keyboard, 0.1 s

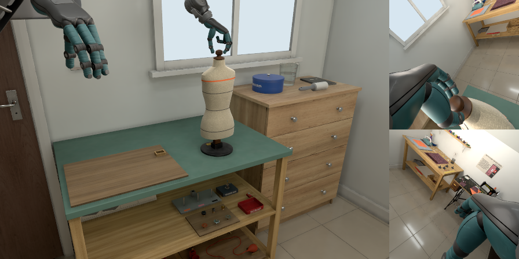R -210 96 559, 5 100 5, 75 0 -67, 96, tips 15 -12 123, 21 106 124, 4 106 125, -13 107 122. L 106 162 1319, 0 100 0, -100 0 9, 37, tips 15 -21 124, 23 -73 125, 6 -73 125, -10 -40 66. Base. Camera 649, 0 38 93, 100 1 0

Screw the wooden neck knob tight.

L> q1 x9
